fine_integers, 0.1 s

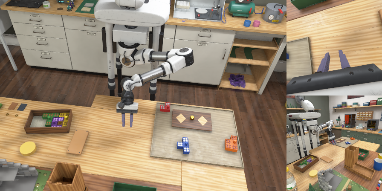R 655 55 101, 46 6 -89, 3 -100 -6, 30. Base. Camera 1516 209 1137, -73 -6 -68, -12 99 3
65541,5458,10132,-29923,-186,-7314,2961,0,0,0

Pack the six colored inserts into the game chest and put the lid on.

65720,11183,10125,-29512,-1813,-7160,2961,-4,0,0
